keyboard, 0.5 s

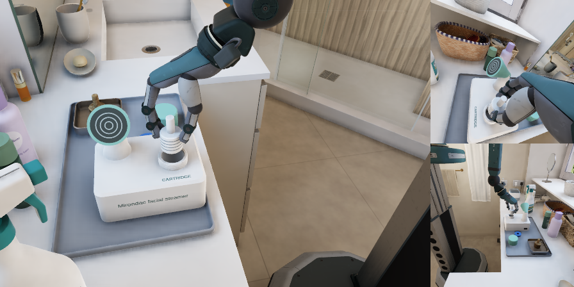R -55 357 432, -5 96 -28, -91 6 40, 28, tips 15 25 124, 24 68 126, 7 68 125. Base. Camera 1344, 3 66 75, 100 -4 0

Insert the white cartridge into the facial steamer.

> f7 w1 x15
